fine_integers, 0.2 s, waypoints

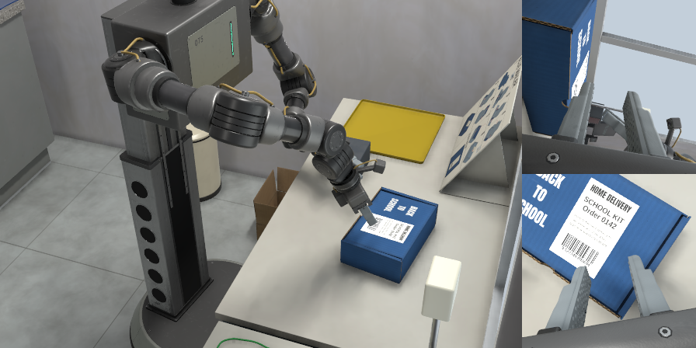R 608 -79 148, 32 31 -90, 71 -71 0, 38. L 499 99 127, 94 -34 -5, 5 -2 100, 30. Base. Camera 1109 -1316 1252, -44 67 -59, 85 52 -4
60770,-7896,14776,-26819,-11075,-6281,3824,49940,9924,12692,13970,9798,9328,3015,0,0,0

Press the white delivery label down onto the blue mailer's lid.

61223,-12629,16075,-26808,-11088,-6241,4223,50008,9920,12642,13977,9809,9327,3015,7,1,-1
